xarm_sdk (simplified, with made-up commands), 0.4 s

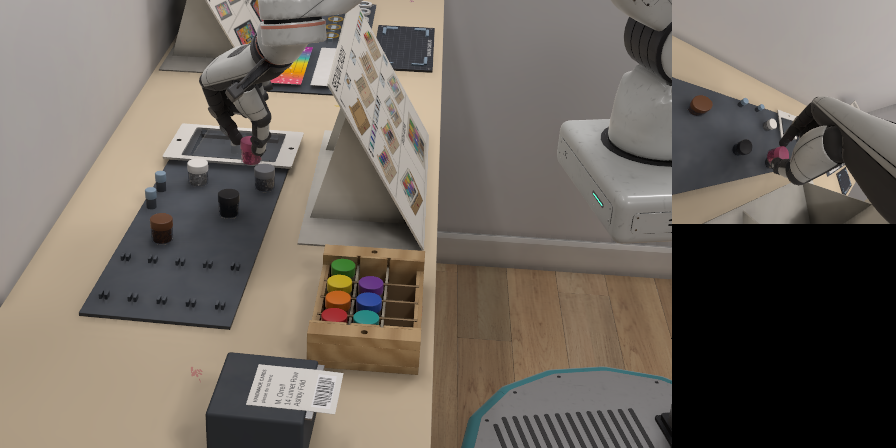R 713 -34 126, -19 -24 -95, 66 -75 6, 11, tips 21 44 177, 22 91 178, 10 63 90, -14 59 81, -31 59 73. Base. Camera 801 1549 859, -13 -86 -49, -99 13 2
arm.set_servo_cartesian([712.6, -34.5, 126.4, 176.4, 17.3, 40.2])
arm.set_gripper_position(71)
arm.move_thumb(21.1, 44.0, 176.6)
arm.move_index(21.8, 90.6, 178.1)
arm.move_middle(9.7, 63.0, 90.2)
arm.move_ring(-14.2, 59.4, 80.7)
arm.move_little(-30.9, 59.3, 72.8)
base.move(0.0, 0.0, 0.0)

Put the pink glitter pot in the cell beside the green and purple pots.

arm.set_servo_cartesian([690.1, 61.7, 164.8, 177.0, 17.7, 57.4])
arm.set_gripper_position(0)
arm.move_thumb(22.1, 55.5, 173.3)
arm.move_index(23.0, 79.3, 175.0)
arm.move_middle(8.7, 63.6, 88.5)
arm.move_ring(-14.9, 60.6, 79.6)
arm.move_little(-30.2, 59.1, 73.0)
base.move(0.0, -0.2, 0.0)
